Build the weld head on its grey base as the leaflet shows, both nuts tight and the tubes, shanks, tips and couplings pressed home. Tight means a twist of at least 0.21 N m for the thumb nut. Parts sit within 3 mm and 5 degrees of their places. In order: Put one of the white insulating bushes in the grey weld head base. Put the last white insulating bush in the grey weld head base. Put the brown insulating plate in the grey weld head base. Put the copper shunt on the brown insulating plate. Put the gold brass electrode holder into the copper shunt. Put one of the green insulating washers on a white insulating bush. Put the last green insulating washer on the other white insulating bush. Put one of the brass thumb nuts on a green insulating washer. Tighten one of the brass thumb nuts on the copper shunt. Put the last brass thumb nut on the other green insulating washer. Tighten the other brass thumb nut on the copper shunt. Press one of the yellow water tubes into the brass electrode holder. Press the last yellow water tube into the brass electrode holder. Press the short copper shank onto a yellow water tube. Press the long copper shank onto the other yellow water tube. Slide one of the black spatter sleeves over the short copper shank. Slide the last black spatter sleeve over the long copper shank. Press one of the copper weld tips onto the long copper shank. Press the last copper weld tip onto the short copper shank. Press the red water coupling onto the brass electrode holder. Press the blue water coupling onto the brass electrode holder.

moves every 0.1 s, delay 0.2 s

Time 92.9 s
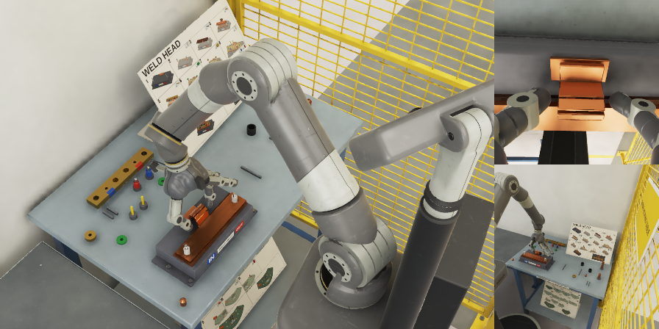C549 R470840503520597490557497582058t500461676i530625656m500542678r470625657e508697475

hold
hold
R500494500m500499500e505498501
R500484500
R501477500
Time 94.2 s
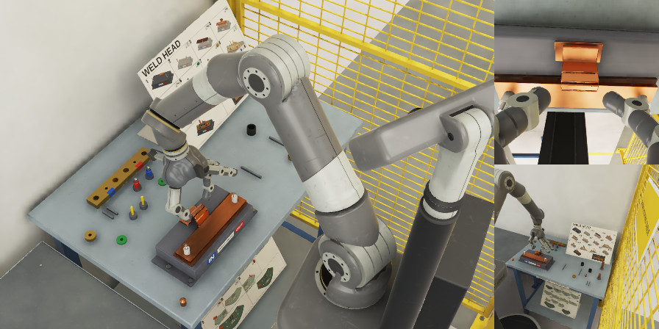C549 R470830503520597490557497582055t500460676i530625656m500538678r470625657e514692471

hold
R500501500
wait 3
Rt500497501i500498502m500502501r500499501
Rt500485504i500490508m500515503r500491507
Rt500465505i500478516m500528504r500479515
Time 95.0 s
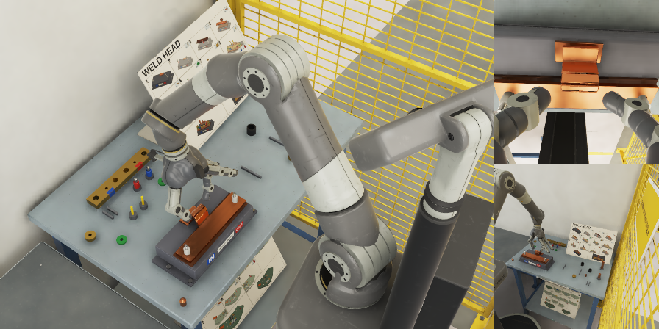C549 R470830503520597490557497582055t500460676i530625657m500539678r470624657e513692471

Rt500452500i500470518m500543500r500475516
Rt500459496i500474514m500539496r500475514
Rt500473494i500484508r500483508
Rt500489496m500512497
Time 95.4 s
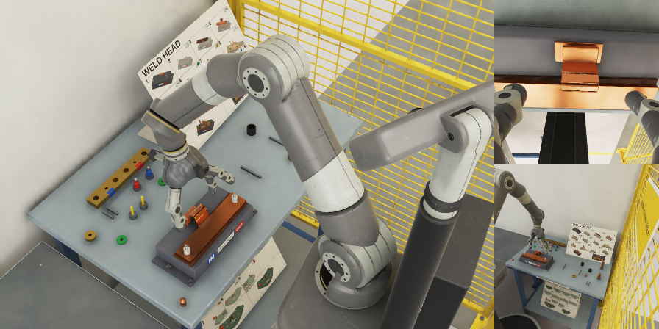C549 R470830503520597489557497582136t500419680i530597675m500578681r470600674e513692471

Rt500495498r500496502
hold
R498499503500502500500t500506499i500491500m500490500r500490500
R494499509500506501500t500512500i500488500m500487500r500487500
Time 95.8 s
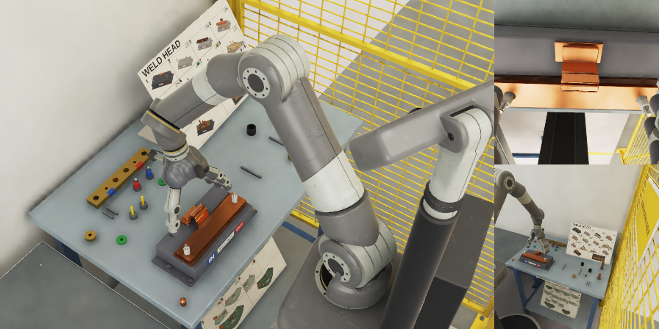C549 R470830503520597490557497582153t500408676i530591678m500591678r470591678e513692471

R489500517501511502500t500512500i500488500m500488500r500489500
R484501524502516502500t500510500i500489500m500489500r500489500
R477501529502522502500t500507500i500489500m500488500r500488500
R471501534503527503500t500507500i500489500m500488500r500489500
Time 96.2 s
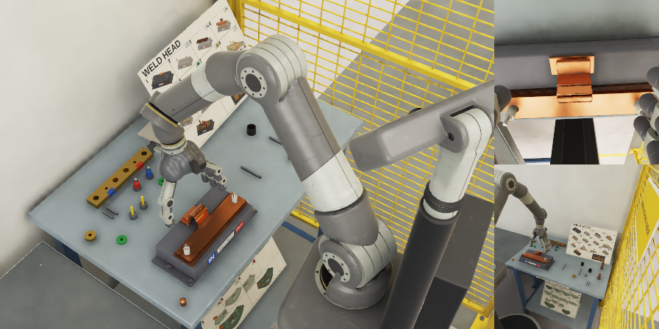C549 R465830510516598488570497571133t500420676i530577678m500576678r470577678e511695475

R467502536504530503500t500506500i500489500m500489500r500489500
R465502534504530503500t500507500i500489500m500488500r500489500e485520513
R462503531504530503500t500507500i500489500m500488500r500489500e484522511
R461505530505530503500t500508500i500489500m500488500r500489500e480523507
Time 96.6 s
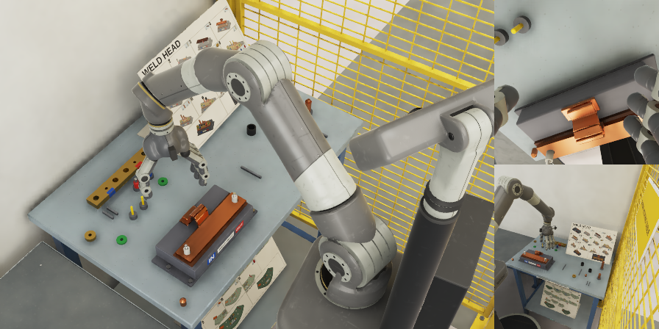C549 R451830526507599487594497533111t500428677i530564678m500562678r470563678e505704481

R459507527505530502500t500509499i500488500m500488500r500488500e476526503
R456508523506530501500t500510499i500488500m500488500r500488500e473529501
R455510520506530500500t500511500i500488500m500488500r500488500
R455512518505529500500t500511500i500488500m500488500r500488500
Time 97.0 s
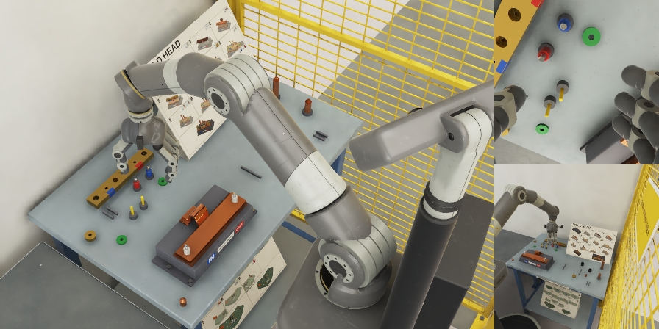C549 R432833538501600492599498487088t500437676i530550678m500548678r470549678e494716483

R458515514505526500500t500511500i500488500m500488500r500488500
R465518511504521500500t500510500i500488500m500488500r500488500
R476518506503514501500t500511500i500488500m500489500r500488500
R488516503502507501500t500512500i500494500m500495500r500494500
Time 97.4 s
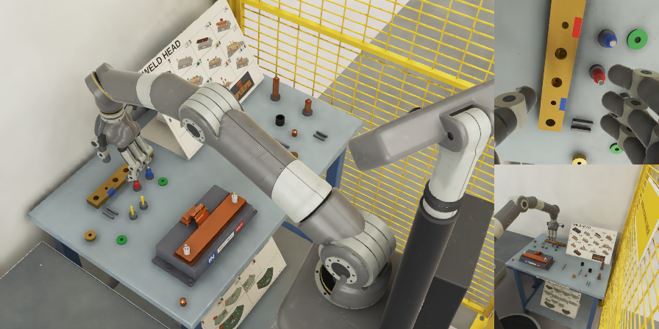C549 R414840545501600498586498449063t500448676i530536678m500534678r470536678e482736483

R496511502t500512500i500494500m500496500r500494500
Rt500512500
Rt500512500
Rt500503499i500498499m500498499r500498499
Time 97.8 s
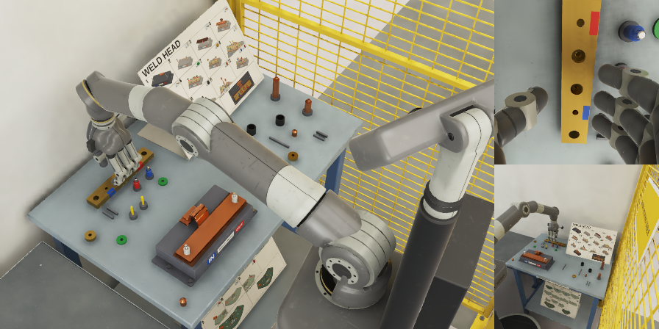C549 R411845546500600500582500443044t500461676i530528678m500527678r470528678e479742483

Rt500510497i500493498m500494498r500494498
Rt500502500i500499500m500499500r500499500
R500503500t500511498i500496499m500496499r500496499
R501509499t500500501i500503501m500503501r500503501
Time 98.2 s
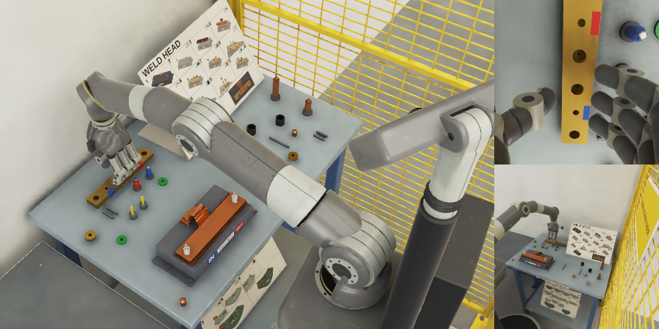C549 R411844546500600500583500444031t500469675i530523677m500523677r470523677e480741483

R501513499t500504499i500499500m500499500r500499500
R500513500t500499501i500503501m500503501r500503501
R500510500t500499501
R500507500
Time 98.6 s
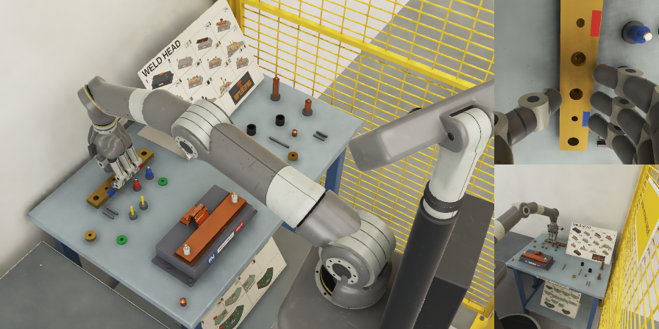C549 R411849546500600500583500444029t500473675i530524678m500524678r470524678e479744484

R499503501
R497500502
R495499503501500500500
R494500504501500501500
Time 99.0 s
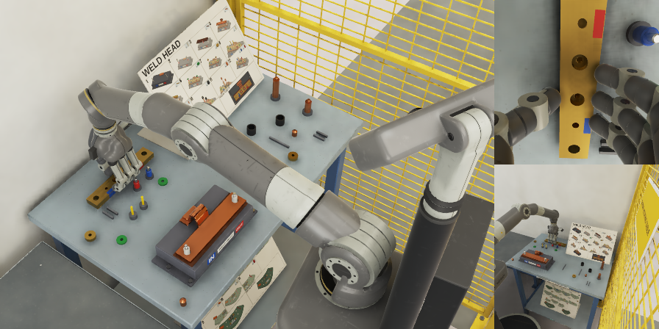C549 R410851546500600500583500444032t500471676i530527678m500526678r470526678e479746484

R493500505502500503500
R492500506503500504500
R490500507503500505500i500495499m500496499r500496499
R489500507504500505500m500494498
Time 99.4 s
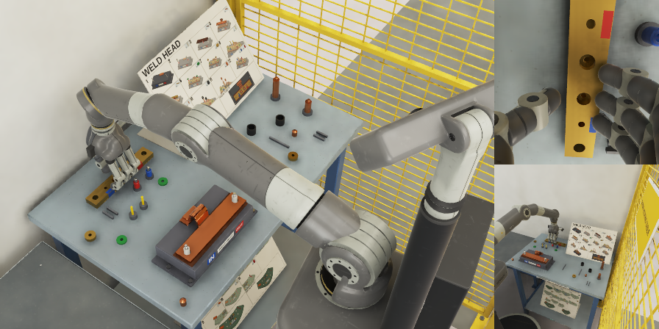C549 R408850548497600502582503443037t500471676i530531679m500531679r470530679e478747484

R489501507504500505500i500492498m500493498r500494498
R490501507503499505500i500491498m500492498r500494498
R492501506i500490497m500492498
R495500504501500502500i500491498r500499500
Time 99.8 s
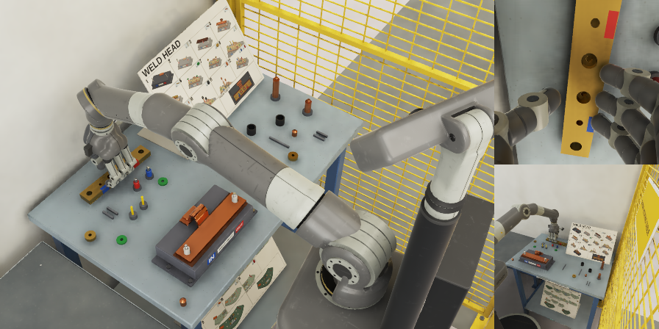C549 R404850550491599506582511443034t500471676i530530678m500528678r470526678e479746484

R498498502502500503500m500495499r500501501
R501496500503499505500
R507494500505499507500i500493498
R514493504507500510500
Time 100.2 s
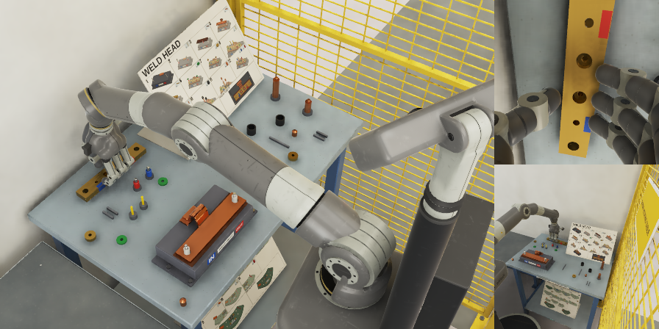C549 R404850551488599509581515444031t500471676i530526678m500525678r470526678e479742484

R514495504505500508500i500499500m500501500
R508498502502500504500i500504501m500504501
Ri500505502
R500501499
